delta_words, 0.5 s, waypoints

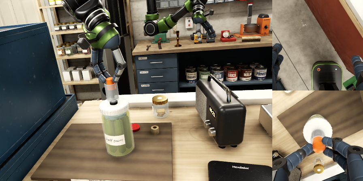R -94 198 588, -1 100 3, -84 -2 53, 16, tips 0 -17 145, 12 16 147, -12 17 146. L 374 234 1231, 28 92 -27, -70 0 -72, 126, tips 0 75 145, 12 -74 147, -12 -74 147. Base. Camera 1367, -4 39 92, 100 10 0

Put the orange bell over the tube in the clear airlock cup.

R down 1 near 1 open 16t500490500i500510500m500510500 L right 0 B500500500
